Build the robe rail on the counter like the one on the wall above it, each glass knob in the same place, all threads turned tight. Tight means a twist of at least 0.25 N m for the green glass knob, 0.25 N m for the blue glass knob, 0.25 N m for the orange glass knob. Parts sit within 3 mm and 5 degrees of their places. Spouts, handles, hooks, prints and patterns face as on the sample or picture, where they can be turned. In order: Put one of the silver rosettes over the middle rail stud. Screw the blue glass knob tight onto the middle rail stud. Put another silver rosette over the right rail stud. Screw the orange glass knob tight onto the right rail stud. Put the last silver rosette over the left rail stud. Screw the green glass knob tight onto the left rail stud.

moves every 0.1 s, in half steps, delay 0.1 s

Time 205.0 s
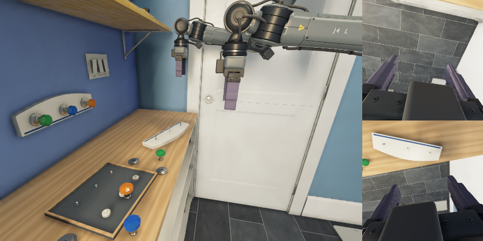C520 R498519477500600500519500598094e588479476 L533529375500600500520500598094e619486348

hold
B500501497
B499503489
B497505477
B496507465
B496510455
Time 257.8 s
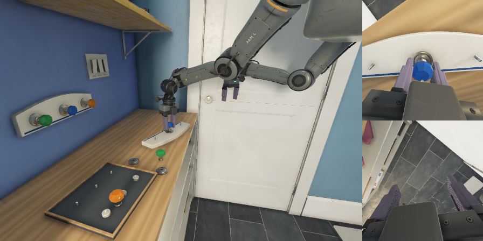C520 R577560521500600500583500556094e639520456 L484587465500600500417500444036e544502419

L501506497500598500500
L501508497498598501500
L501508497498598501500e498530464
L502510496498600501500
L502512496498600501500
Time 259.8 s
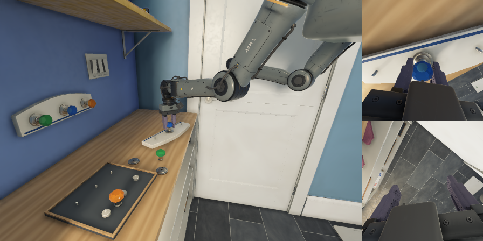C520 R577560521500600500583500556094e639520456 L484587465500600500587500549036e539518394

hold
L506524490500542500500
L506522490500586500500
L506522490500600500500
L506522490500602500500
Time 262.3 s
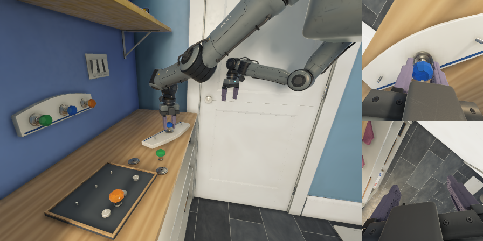C520 R577560521500600500583500556094e639520456 L484587465500600500403500474036e512501395

L505522493500580500500
L505522493498564501500
L505522493498546501500
L507522492498524501500
L507522492498508501500
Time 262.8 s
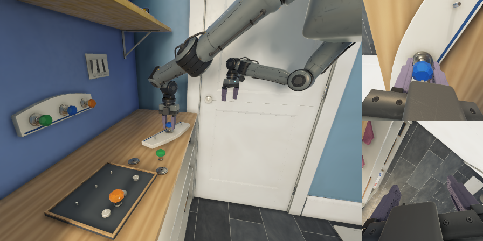C520 R577560521500600500583500556094e639520456 L484587465500600500405500532036e508497397

hold
hold
L504510495498500501513
L501502497
L502500499
hold
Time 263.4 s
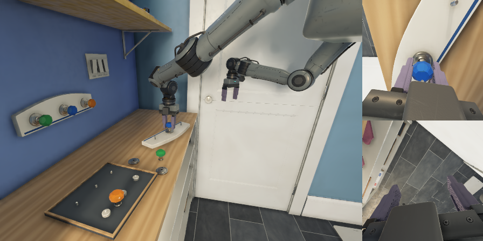C520 R577560521500600500583500556094e639520456 L484587465500600500407500536036e508497397

L498498501
L498498501
hold
hold
L500502500500456500500
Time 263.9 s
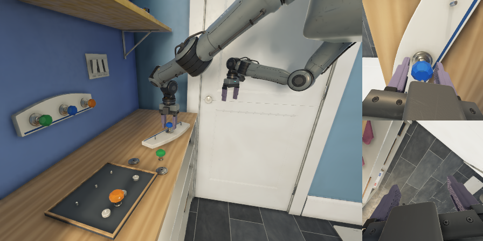C520 R577560521500600500583500556094e639520456 L484587465500600500407500535049e508497397

L500500500500414500500e516522491
L500500500500400500500
L502502499500400500500
L500502500501400502500
L500502500501400502500
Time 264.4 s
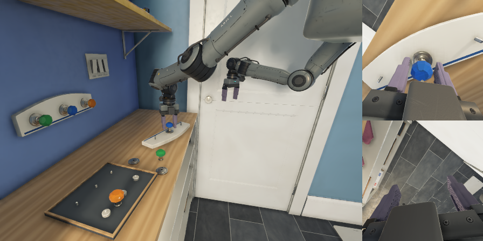C520 R577560521500600500583500556094e639520456 L484587465500600500410500457049e512501396

L500500500500400500500e527524494
L500500500500398500500
L503502501500398500500
L500502500500400500500
L498500501500400500500
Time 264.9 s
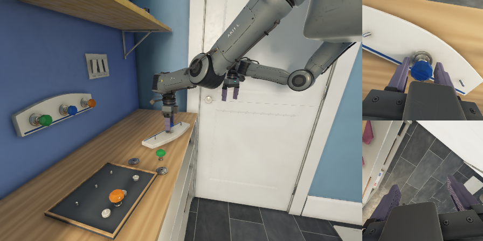C520 R577560521500600500583500556094e639520456 L484587465500600500484500401049e518507394

L500500500500400500500
L500500500501400502500e542528492
L500500500499400503500
L502502499500400500500
L500500500500402500500
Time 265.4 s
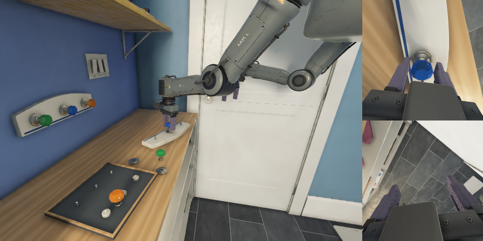C520 R577560521500600500583500556094e639520456 L484587465500600500573500431049e528514393

L500500500500402500500
L499500503500400500500
L501502502498400501500
L500500500498400501500
L500500500501400502500
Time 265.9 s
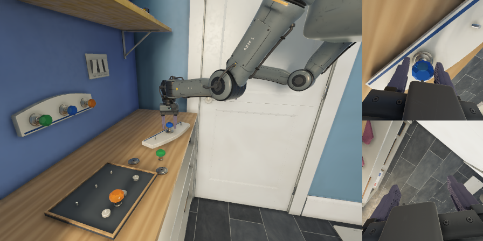C520 R577560521500600500583500556094e639520456 L484587465500600500598500521049e535517393

L500500500501400502500
L500500500500400500500
L500500500500402500500
L500500500498402501500
L500500500498408501500
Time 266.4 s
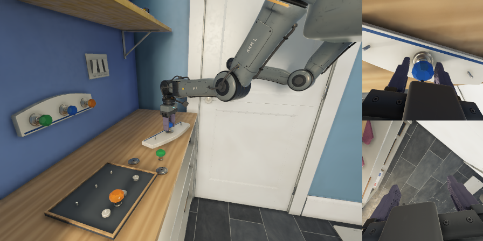C520 R577560521500600500583500556094e639520456 L484587465500600500547500588049e540518394

L498500501500442500500
L500500500500480500500
hold
L500500500
L498500501500502500478
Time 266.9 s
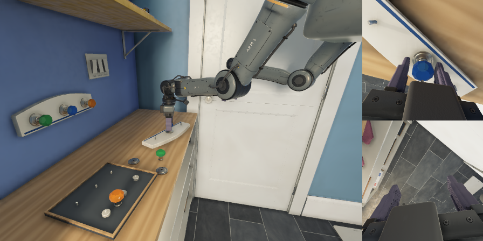C520 R577560521500600500583500556094e639520456 L484587465500600500504500600049e541517397

hold
L501500502
L501500502
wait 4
L503512498
L504520495500506500500
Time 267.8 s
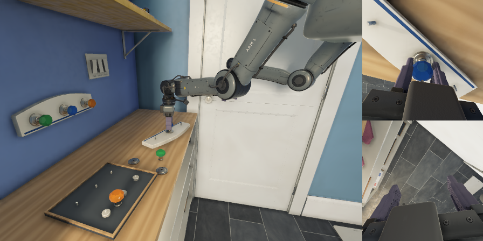C520 R577560521500600500583500556094e639520456 L484587465500600500505500600036e540517397

L506522494500542500500
L505522493500580500500
L505522493500598500500
L505522493500600500500
L506522494500600500500
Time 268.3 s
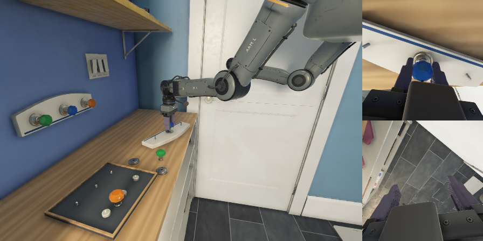C520 R577560521500600500583500556094e640520456 L484587465500600500544500590036e539518394

L505522493500602500500
L505522493500602500500
L505522493500600500500
L505522493500600500500
L503522494500602500500
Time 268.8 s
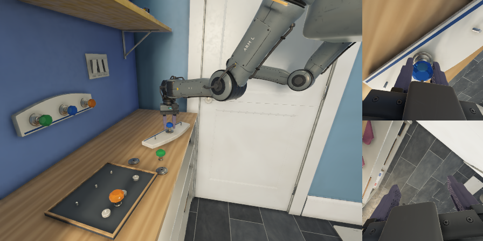C520 R577560521500600500583500556094e640520456 L484587465500600500600500508036e535517392

L503522494500602500500
L503522494500600500500
L505522493500592500500
L505522493500580500500
L505522493500564500500
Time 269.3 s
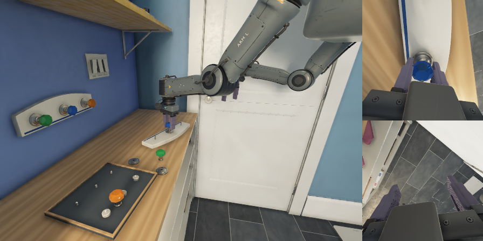C520 R577560521500600500583500556094e640520456 L484587465500600500566500425036e528514393

L505522493500546500500
L505522493500526500500
hold
hold
L503522494500540500500
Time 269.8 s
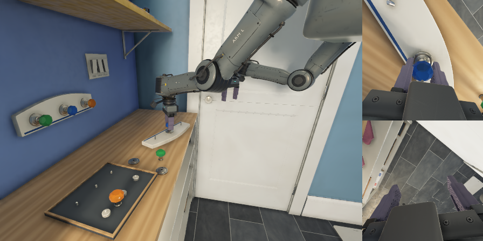C520 R577560521500600500583500556094e640520456 L484587465500600500535500406036e524511393

L503522494500580500500
L505522493500594500500
L505522493498594501500
L505522493498596501500e478482501
L505522493498596501500e480484502
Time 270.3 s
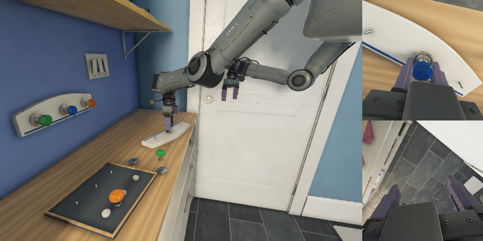C520 R577560521500600500583500556094e639520456 L484587465500600500471500404036e517506394

L505522493498596501500e481482504
L505522493498598501500e482484505
L507522492498598501500e484484504
L507522492498596501500e487484505
L508522491498592501500e490486506
